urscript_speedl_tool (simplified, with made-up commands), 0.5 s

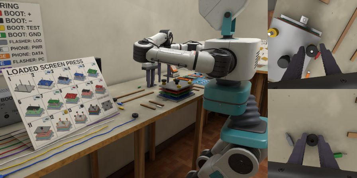R 113 376 1359, 0 100 0, -75 0 -67, 28. L 174 288 1153, 0 100 0, -97 0 23, 38. Base. Camera 390, 0 28 96, 100 1 0

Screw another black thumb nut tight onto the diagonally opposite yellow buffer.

right: speedl(in_tool([0.004, -0.003, -0.032, 0.00, 0.00, -0.01]), a=5)
right: rq_move(209)
left: speedl(in_tool([0.001, 0.002, -0.033, 0.00, 0.00, -0.03]), a=5)
left: rq_move(161)
set_base([0.000, 0.000, 0.000])
